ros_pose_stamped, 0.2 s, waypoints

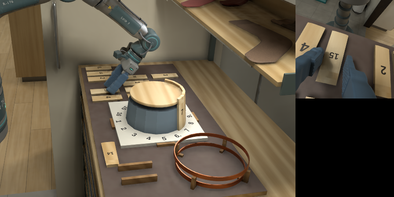R 567 103 36, -64 -1 -77, -7 100 5, 44. Base. Camera 481 -1285 701, 16 87 -46, 99 -15 5
pose: {position: {x: 0.5672, y: 0.1029, z: 0.0356}, orientation: {x: 0.040, y: -0.940, z: -0.009, w: 0.338}}
gripper: {position: 0.0436}
base: {forward: 0.0000, left: 0.0000, turn_left: 0.000}

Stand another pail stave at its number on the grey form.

pose: {position: {x: 0.5670, y: 0.1024, z: 0.0332}, orientation: {x: 0.051, y: -0.939, z: -0.039, w: 0.338}}
gripper: {position: 0.0429}
base: {forward: -0.0009, left: 0.0004, turn_left: 0.000}
